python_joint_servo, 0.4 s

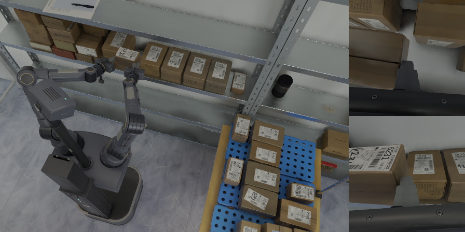R joints 8 4 25 114 69 -17 98, 555 -163 1257, 93 14 -34, 12 -99 -6, 0. L joints 1 27 49 105 70 -45 -85, 562 -10 1258, 91 -23 -34, 22 97 -6, 0. Torso joints 575. Base. Camera -447 -629 2583, 47 11 -87, 26 -97 2
right.servo_j([0.146, 0.075, 0.444, 1.991, 1.208, -0.297, 1.718])
right.gripper.move(0.000)
left.servo_j([0.021, 0.468, 0.849, 1.832, 1.213, -0.794, -1.492])
left.gripper.move(0.000)
torso.move(0.575)
base.move(0.000, 0.000, 0.000)

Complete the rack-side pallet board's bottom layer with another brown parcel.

right.servo_j([0.143, 0.078, 0.452, 1.991, 1.195, -0.280, 1.730])
left.servo_j([0.022, 0.470, 0.856, 1.834, 1.207, -0.773, -1.489])
base.move(-0.013, -0.013, 0.000)
